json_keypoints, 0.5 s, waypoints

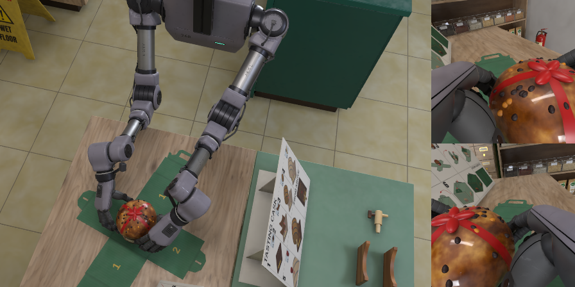R 698 -107 87, 18 64 -75, 96 -27 0, 88, tips 11 -6 124, 25 100 125, 5 93 125, -15 92 122, -37 91 108. L 724 -18 88, -14 -51 -85, -96 27 0, 87, tips 11 5 124, 25 -100 125, 5 -95 125, -15 -92 122, -37 -91 108. Base. Camera 1121 230 1488, -48 -7 -87, -23 97 5
{"right": {"points": [676.5, -183.9, 176.1, 646.6, -92.5, 86.3, 750.1, -121.5, 86.7], "thumb": [10.8, -5.7, 123.8], "index": [25.4, 100.3, 125.2], "middle": [5.0, 93.5, 125.3], "ring": [-14.8, 91.6, 121.7], "little": [-37.4, 91.5, 108.2]}, "left": {"points": [741.3, 43.1, 189.8, 672.6, -2.9, 87.6, 775.8, -32.3, 87.8], "thumb": [10.9, 4.8, 124.0], "index": [25.4, -99.7, 124.9], "middle": [5.0, -95.3, 125.2], "ring": [-14.8, -92.3, 121.6], "little": [-37.4, -91.3, 108.2]}, "base": [0.0, 0.0, 0.000]}

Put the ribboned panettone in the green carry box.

{"right": {"points": [674.6, -180.1, 175.6, 652.3, -90.0, 86.5, 741.5, -115.4, 86.8], "thumb": [18.6, 3.6, 125.6], "index": [23.4, 92.8, 126.2], "middle": [5.0, 94.7, 125.3], "ring": [-14.3, 91.4, 121.7], "little": [-37.3, 91.6, 108.4]}, "left": {"points": [738.0, 39.9, 188.5, 676.6, -8.9, 86.8, 764.8, -34.0, 86.9], "thumb": [18.7, -4.7, 125.9], "index": [23.3, -92.9, 126.0], "middle": [5.0, -94.5, 125.2], "ring": [-15.3, -93.1, 121.7], "little": [-37.2, -91.3, 108.6]}, "base": [-1.5, 0.8, 0.000]}
